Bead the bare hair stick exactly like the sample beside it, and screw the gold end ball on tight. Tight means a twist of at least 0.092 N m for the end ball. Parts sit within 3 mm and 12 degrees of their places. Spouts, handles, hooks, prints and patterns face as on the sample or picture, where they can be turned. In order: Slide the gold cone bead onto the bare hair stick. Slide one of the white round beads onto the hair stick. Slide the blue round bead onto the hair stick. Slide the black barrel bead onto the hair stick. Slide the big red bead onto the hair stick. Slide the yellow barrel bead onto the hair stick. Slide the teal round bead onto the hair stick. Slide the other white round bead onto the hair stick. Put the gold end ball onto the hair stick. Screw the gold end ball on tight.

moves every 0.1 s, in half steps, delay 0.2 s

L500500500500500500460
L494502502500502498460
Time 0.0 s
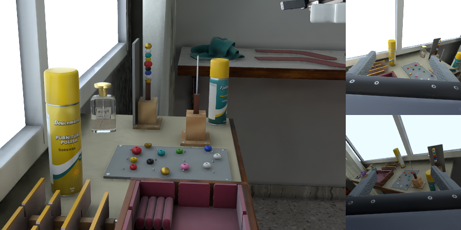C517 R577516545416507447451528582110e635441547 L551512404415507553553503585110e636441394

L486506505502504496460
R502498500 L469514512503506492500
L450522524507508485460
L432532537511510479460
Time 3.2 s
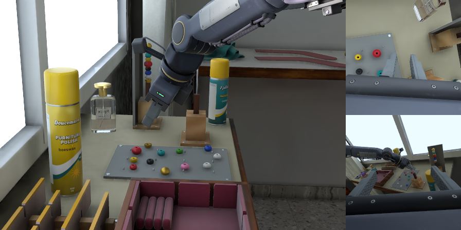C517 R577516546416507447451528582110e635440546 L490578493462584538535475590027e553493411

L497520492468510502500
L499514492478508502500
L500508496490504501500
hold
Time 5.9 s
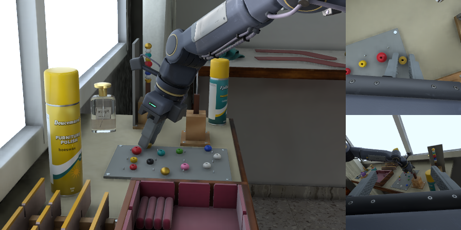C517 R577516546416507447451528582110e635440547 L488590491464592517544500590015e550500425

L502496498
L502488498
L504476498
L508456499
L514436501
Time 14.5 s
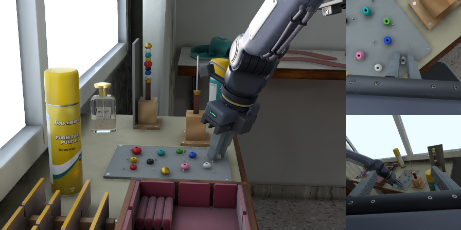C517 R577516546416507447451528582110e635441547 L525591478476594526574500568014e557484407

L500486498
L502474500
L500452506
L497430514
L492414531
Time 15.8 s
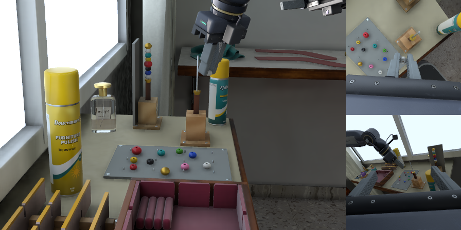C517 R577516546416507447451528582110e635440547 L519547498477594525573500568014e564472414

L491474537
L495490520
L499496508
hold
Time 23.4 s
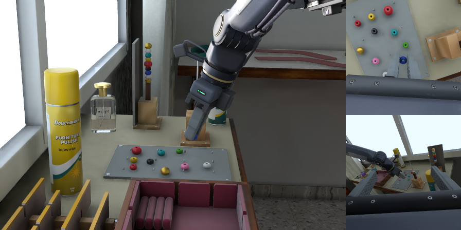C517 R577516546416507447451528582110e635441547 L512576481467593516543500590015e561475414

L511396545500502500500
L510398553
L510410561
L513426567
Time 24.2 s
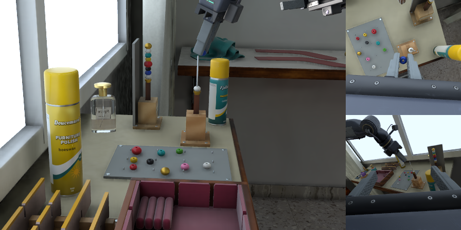C517 R577516546416507447451528582110e635440547 L516541502468593516545500589015e567467424

L502498504
hold
L502500498
hold
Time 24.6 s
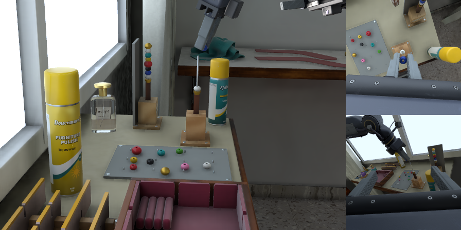C517 R577516546416507447451528582110e635440546 L517540508468593516545500589015e567468428

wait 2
L494500500
L486504505
L486506505
L492506503
L498510500
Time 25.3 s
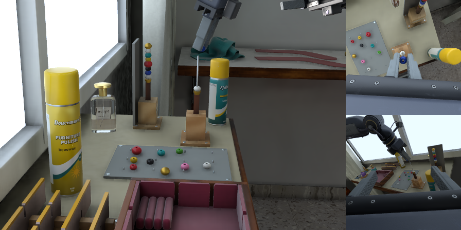C517 R577516546416507447451528582110e635441547 L515541508468593516545500589015e566470429

L500512498
L502514498
L502514498
L502524498
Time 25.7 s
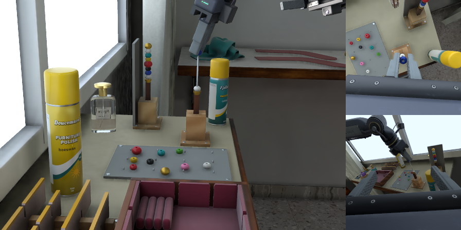C517 R577516546416507447451528582110e635440547 L514543509468593516545500589015e565471430

L502536498
L504546498
L502548498
L502546498
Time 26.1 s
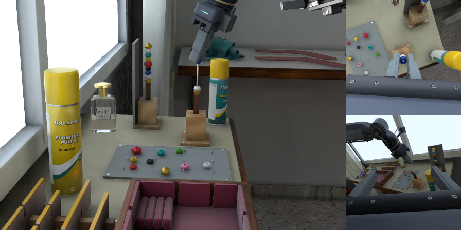C517 R577516546416507447451528582110e635440547 L514549509468593516545500589015e564472430

L502538500
L502524498
L502512498
L502504498
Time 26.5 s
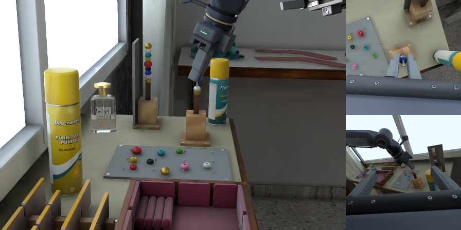C517 R577516546416507447451528582110e635440547 L514559509468593516545500589015e561476432

hold
hold
hold
L502498498500500502516
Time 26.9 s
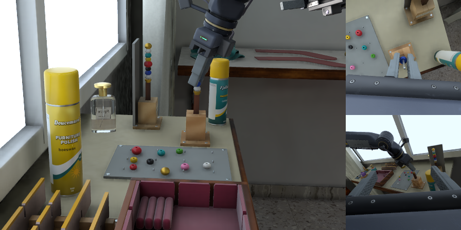C517 R577516546416507447451528582110e635440547 L514560509468593516545500589015e561476432

hold
hold
hold
hold
hold
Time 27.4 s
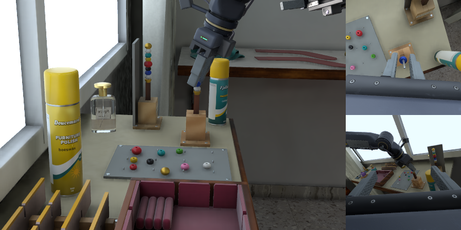C517 R577516546416507447451528582110e635440547 L514560509467593516545501589030e561476432

L506496496
L514492493
L523486480
L530480466502496500500
L520484448502494500494
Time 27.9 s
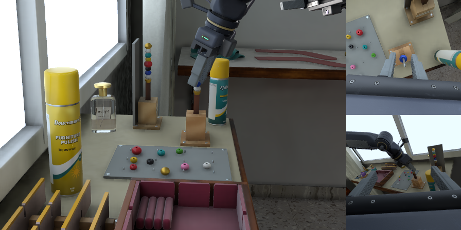C517 R577516546416507447451528582110e635440547 L515560508467593516545501589031e562475431

L501496432500490500500
L477516423500488500500
L456532419500484500500
L445544424500482500500
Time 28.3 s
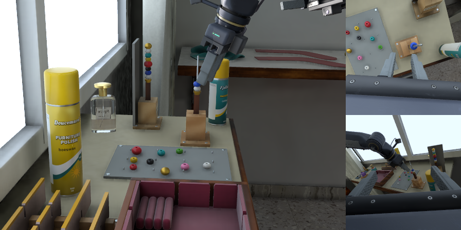C517 R577516546416507447451528582110e635441547 L518558496466593515540500592031e565470421

L437548430500480502500
L435554434500482502500
L436556440500482502500
L440558448500484502500
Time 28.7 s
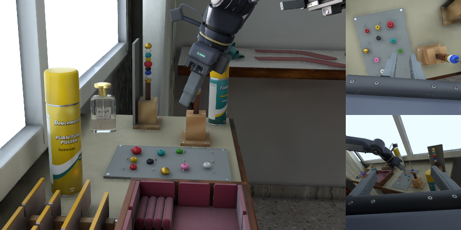C517 R577516546416507447451528582110e635440547 L506567481464593511528500596025e561475416

L447554456500486502500
L460548467500490502500
L474538478500494502500
L487524489
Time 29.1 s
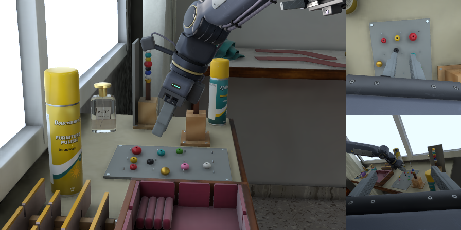C517 R577516546416507447451528582110e635440547 L494578472462592507518500598025e557482415

L496510496
hold
hold
L502498498
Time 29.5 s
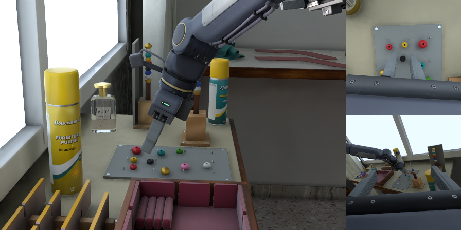C517 R577516546416507447451528582110e635440546 L490584469462592506516500599025e555487416

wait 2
L502504500
L502512500
L500520500
L500524498
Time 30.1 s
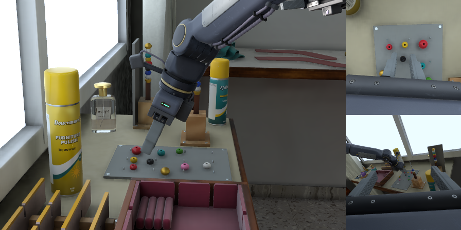C517 R577516546416507447451528582110e635440547 L490586469462592506516500599025e555487416

L500522498
L502518498
hold
hold
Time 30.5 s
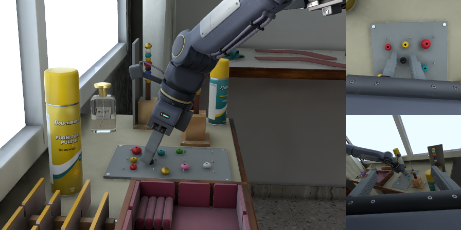C517 R577516546416507447451528582110e635440547 L490590469462592506516500599025e554490417

hold
L502498500500498500475
hold
hold
hold
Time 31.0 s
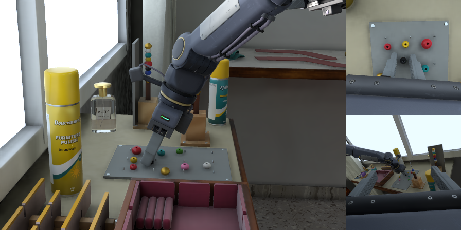C517 R577516546416507447451528582110e635440547 L490591469462592506515500599025e553490417

hold
hold
L502492498
L502482498
L504464504500502500500
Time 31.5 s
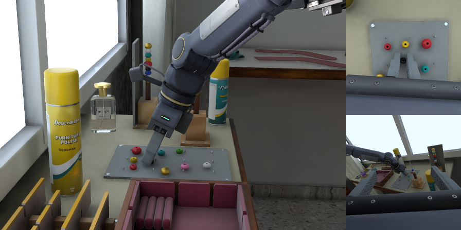C517 R577516546416507447451528582110e635440547 L490591469462592506515500599013e554490417

L511446513500504500500
L522426525500508500500
L533414536500510500500
L539408547500514500500
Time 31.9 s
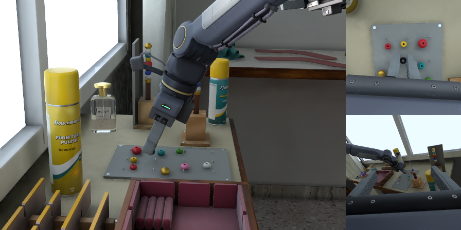C517 R577516546416507447451528582110e635440547 L491582471462592506517500599013e556484416

L544412553500516500500
L544414557500518500500
L544414559500518500500
L544418561500516500500
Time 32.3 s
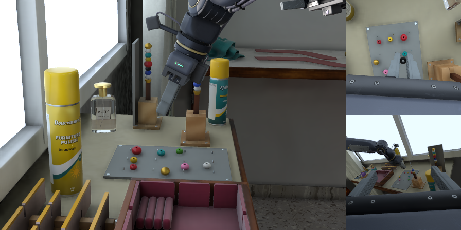C517 R577516546416507447451528582110e635441547 L500563481462592510527500596013e562474417

L545422565502516500500
L545428571502516500500
L543442569500514500500
L538462564500510500500
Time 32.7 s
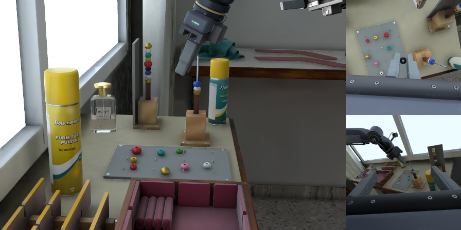C517 R577516546416507447451528582110e635441547 L509547495464592515539500592013e566468421

L531484548500506500500
L520496529
L509500511500502500500
L504500502
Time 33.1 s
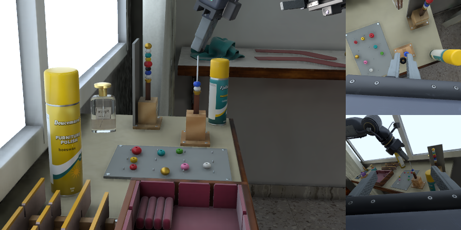C517 R577516546416507447451528582110e635441547 L516540507465592517545500589013e567467427

hold
hold
hold
L494500500
L488504503
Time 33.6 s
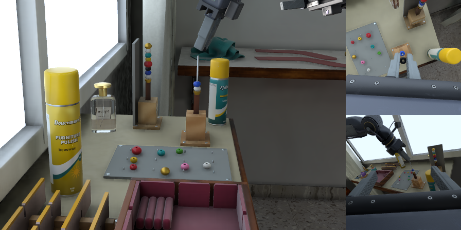C517 R577516546416507447451528582110e635440547 L517540508465592517545500589013e567468428

L488506503
L492506503
L498508500
L500512498
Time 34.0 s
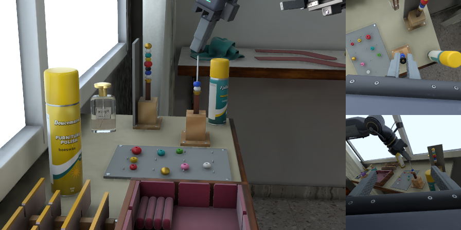C517 R577516546416507447451528582110e635441547 L514541509465592517545500589013e566469429

L502516498
L502520498
L502532498
L502544498
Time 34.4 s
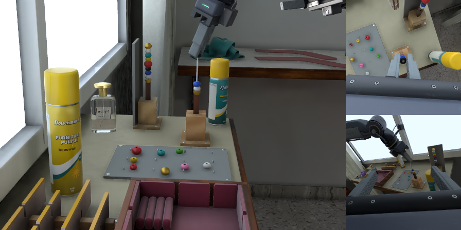C517 R577516546416507447451528582110e635440547 L514545509465592517545500589013e565471429

L504550498
L502544498
L502530498
L502518498
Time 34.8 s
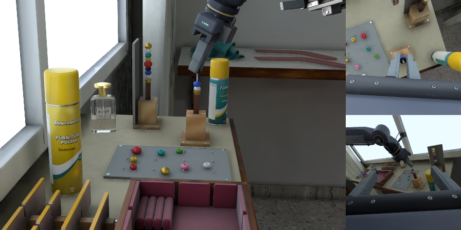C517 R577516546416507447451528582110e635440547 L514555509465592517545500589013e563474431

L502506498
hold
hold
L502498498500500500518
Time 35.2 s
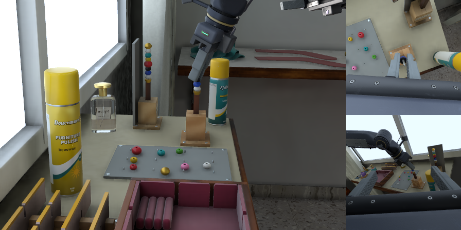C517 R577516546416507447451528582110e635440547 L514558509465592517545500589013e562475431

hold
hold
hold
hold
hold
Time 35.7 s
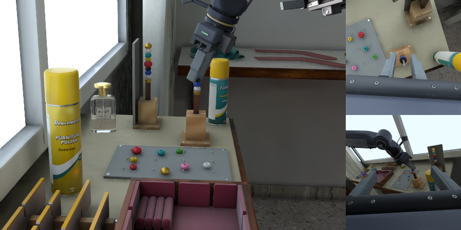C517 R577516546416507447451528582110e635440547 L514558509465592517545500589031e562475431

L506496498
L514492493
L523488480
L531486462
L524490444502498500500
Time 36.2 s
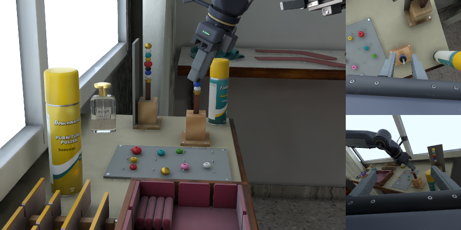C517 R577516546416507447451528582110e635440547 L515557508465592517545500589031e563474430

L501502434502496500500
L473520430500496500500
L447536435500496500500
L430546447500496502500
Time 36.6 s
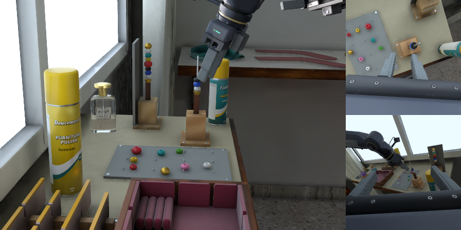C517 R577516546416507447451528582110e635441547 L518556496465592517544500590031e565469420

L421552455500496502500
L419556465500496502500
L418560474500494502500
L422560479
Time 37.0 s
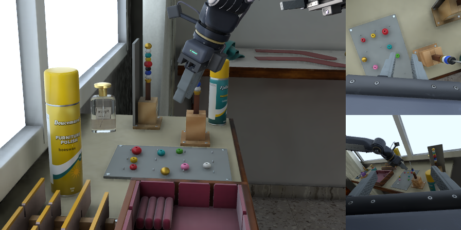C517 R577516546416507447451528582110e635440547 L502566486464592516541500591031e559479416

L431558485500496502500
L445550488
L465540492
L482524497
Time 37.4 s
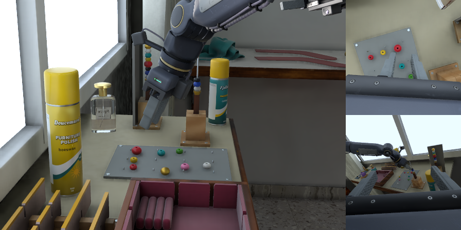C517 R577516546416507447451528582110e635440546 L487579482463592515538500592031e553492419

L494510500
hold
hold
hold
